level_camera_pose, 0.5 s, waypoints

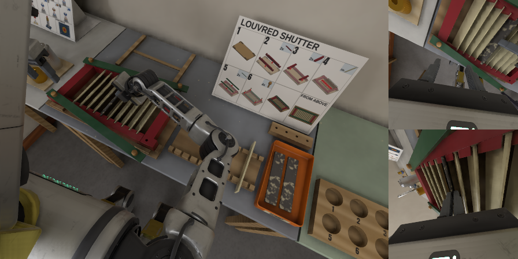R -251 570 435, -64 71 31, 64 71 -31, 5. L -434 444 396, 0 100 0, 98 0 -18, 60. Base. Camera 1486, 5 89 46, 100 -6 0
R437643359436571531564571469005 L392611349500600500598500482060 B500500500

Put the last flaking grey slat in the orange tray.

R455629350437572530564570468000
